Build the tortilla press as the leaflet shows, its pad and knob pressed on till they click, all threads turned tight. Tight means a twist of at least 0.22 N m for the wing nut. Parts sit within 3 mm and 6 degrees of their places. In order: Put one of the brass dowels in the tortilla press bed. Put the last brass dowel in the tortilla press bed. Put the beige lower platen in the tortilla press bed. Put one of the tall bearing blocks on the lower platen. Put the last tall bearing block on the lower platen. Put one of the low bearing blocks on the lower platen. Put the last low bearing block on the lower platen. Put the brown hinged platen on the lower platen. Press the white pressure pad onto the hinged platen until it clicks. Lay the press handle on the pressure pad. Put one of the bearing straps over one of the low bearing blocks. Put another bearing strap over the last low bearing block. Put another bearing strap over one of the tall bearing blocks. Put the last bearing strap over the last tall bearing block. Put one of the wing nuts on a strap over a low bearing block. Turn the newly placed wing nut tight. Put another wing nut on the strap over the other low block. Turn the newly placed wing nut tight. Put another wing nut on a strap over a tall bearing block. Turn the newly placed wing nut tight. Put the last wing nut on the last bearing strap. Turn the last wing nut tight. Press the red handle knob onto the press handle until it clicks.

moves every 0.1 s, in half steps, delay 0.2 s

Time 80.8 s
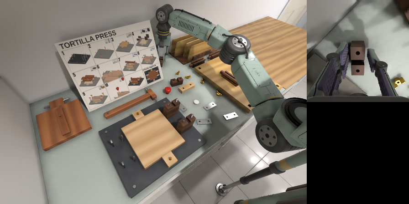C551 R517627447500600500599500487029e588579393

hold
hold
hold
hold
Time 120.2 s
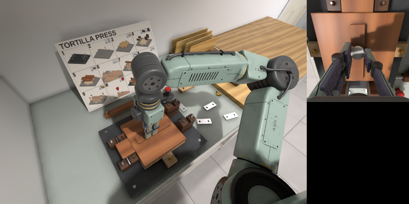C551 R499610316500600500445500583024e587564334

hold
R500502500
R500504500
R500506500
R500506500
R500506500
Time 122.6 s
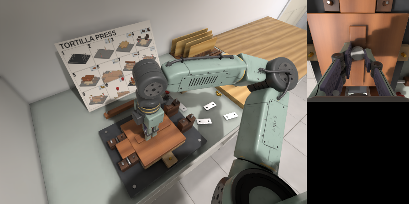C551 R499614316499600500445500583024e587566334

R500496500
R500494500
R500494500
R500492500
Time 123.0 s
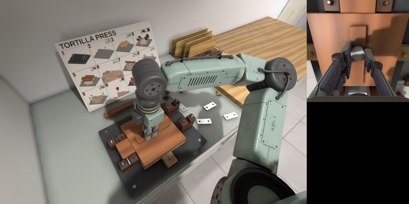C551 R499614316500600500445500583024e587566334

hold
hold
hold
R500500500
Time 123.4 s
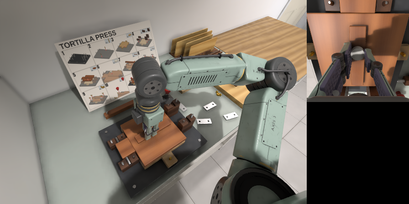C551 R499613316500600500445500583024e587565334

R500502500
R500502500
R500502500
hold
hold
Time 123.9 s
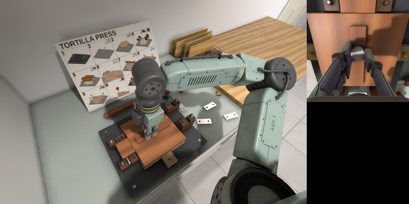C551 R499614316500600500445500583024e587566334

R500498500501500498513
hold
hold
hold
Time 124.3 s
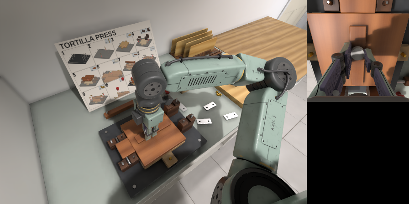C551 R499614316500600501445500583029e587565334

hold
hold
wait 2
R500482500
R498466509
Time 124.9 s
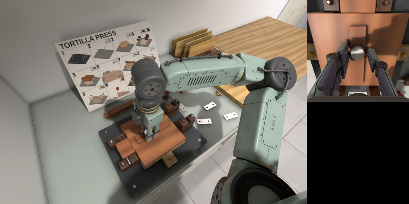C551 R499614316500600500445500583037e587565334

R490466538e494490498
R481474572500500500503e486498504
R476486596e480508512
R473498610500500500504e473514517
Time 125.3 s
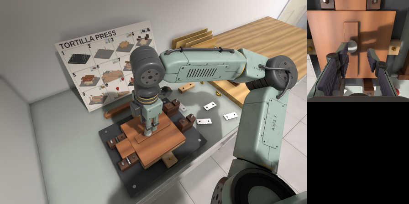C551 R497607324500600500445500583038e585564334

R471508615500500500500e467518519
R470516614e462520521
R472526605e462522521
R476534594e469526519
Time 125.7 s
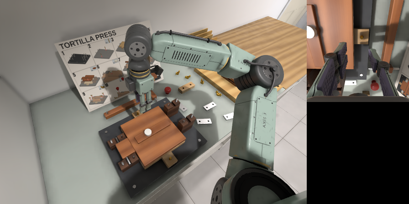C551 R491608348500600499445501583042e578568338

R482540570e477526515
R487544551e484526513
R492540529e494518508
R494530513
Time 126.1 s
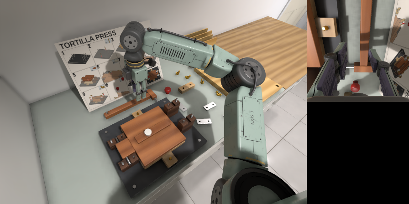C551 R487616364500600499445501583042e572573342

R499516504
hold
hold
hold
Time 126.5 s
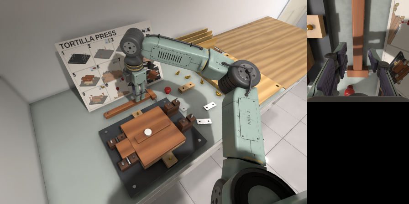C551 R486620366500600500445500583042e572575342

R500516500
R500532500
R499542502
R499542502
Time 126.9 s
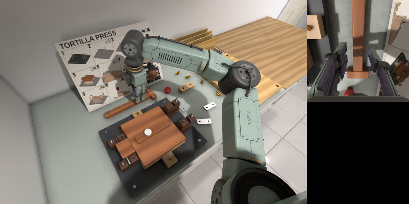C551 R486623366500600500445500583042e572577343

R498534499e503512503
R501524498e506504499
R500510500
hold
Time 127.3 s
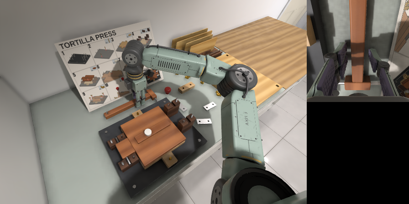C551 R486631366500600500445500583042e573580344

R500500500
R501500498500500500460
R500500500500500500460
R500500500500500500460
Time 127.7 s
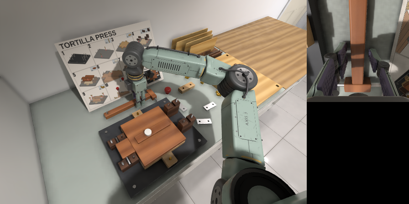C551 R486631366500600500445500583041e573580344

hold
hold
hold
hold
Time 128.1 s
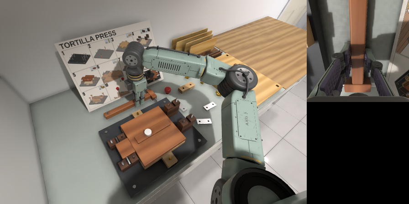C551 R486631366500600500445500583024e573580344

hold
hold
hold
R500482500
